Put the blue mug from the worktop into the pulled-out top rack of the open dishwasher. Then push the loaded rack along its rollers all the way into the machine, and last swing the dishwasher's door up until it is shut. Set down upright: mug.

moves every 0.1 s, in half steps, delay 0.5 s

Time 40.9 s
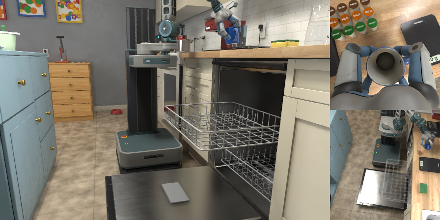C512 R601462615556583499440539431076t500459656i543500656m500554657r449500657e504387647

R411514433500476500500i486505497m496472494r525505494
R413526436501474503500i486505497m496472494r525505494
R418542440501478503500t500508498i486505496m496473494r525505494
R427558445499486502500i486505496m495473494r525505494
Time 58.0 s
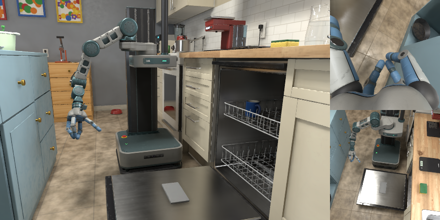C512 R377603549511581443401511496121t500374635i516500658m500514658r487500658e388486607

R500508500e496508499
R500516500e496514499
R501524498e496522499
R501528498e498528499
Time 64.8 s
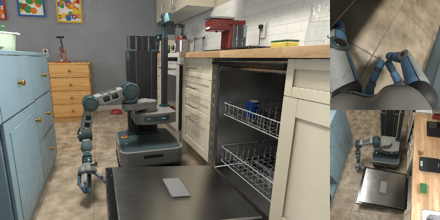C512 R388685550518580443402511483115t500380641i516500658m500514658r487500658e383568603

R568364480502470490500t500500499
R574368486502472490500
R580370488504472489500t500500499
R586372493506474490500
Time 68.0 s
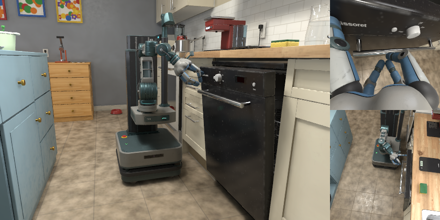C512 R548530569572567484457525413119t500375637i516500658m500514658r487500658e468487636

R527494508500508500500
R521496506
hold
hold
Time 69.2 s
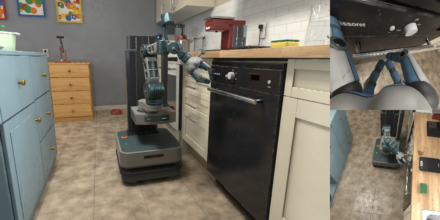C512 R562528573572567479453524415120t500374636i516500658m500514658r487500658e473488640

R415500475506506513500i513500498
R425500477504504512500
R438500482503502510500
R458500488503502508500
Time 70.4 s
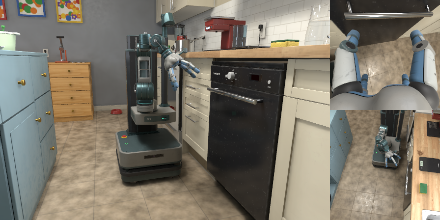C512 R528528564557579479443520420160t500406658i593500658m500594658r407500657e465487635

hold
hold
hold
hold
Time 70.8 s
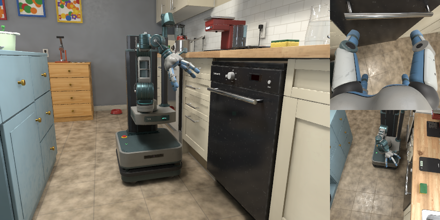C512 R528528564557579479443520420160t500406658i593500658m500594658r407500657e465487635

hold
hold
hold
hold
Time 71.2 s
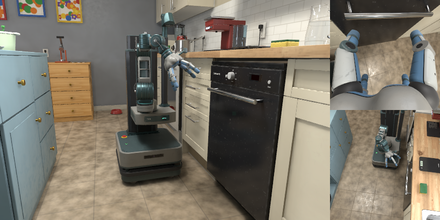C512 R528528564557579479443520420160t500406658i593500658m500594658r407500657e465487635

done
